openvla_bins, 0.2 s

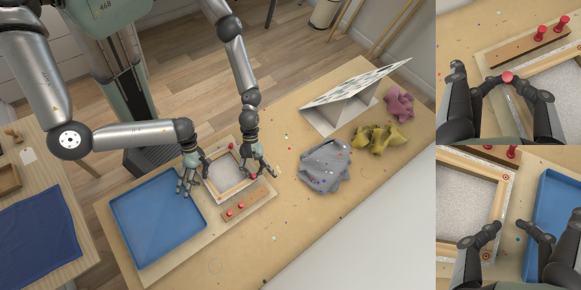R -67 135 902, 21 82 53, -61 53 -58, 24, tips 0 -21 144, 23 103 129, 0 21 147, -23 103 129. L 143 121 929, 12 93 35, -99 12 1, 6, tips 0 12 143, 23 -83 143, 0 -12 145, -23 -83 143. Camera 1751, 5 -45 -89

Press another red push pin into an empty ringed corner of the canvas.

130 127 125 128 130 127 56 128 128 128 128 128 128 128 128 128 128 128 128 129 127 120 125 128 128 0 128 145 138 128 131 130 128 103 146 128 131 130
